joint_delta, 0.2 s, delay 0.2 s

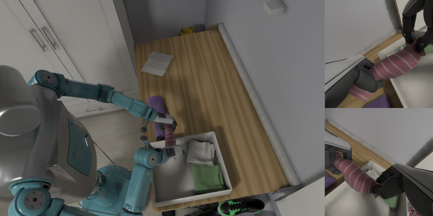R joints 50 28 -54 108 26 -79 64, 520 -79 955, 3 24 -97, 100 -1 2, 1, tips 16 41 123, 22 56 125, 4 58 125. L joints 42 17 -48 102 15 -81 55, 523 53 923, 3 -19 -98, -100 -1 -3, 3, tips 15 -41 122, 21 -59 124, 4 -59 124. Torso joints 350. Base. Camera 487 -449 1915, 3 55 -84, 97 -21 -11

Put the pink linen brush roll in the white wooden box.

R500500500499500501500499t502517493i499489496m500494497 L500500500500501501500497t501492497i500507498m500501500 B492484493
